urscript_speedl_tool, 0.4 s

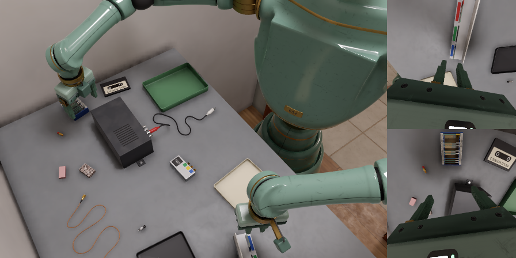R -352 826 673, -5 100 4, 53 -1 84, 91. L 151 838 282, 0 100 0, -99 1 -13, 25. Base. Camera 947, 0 82 57, 100 0 0

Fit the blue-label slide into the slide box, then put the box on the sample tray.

speedl(in_tool([0.135, 0.026, 0.087, -0.01, 0.04, 0.49]), a=5) # right
rq_move(53) # right
speedl(in_tool([0.025, 0.006, 0.082, -0.01, 0.01, -0.19]), a=5) # left
rq_move(204) # left
set_base([0.000, 0.000, 0.000])
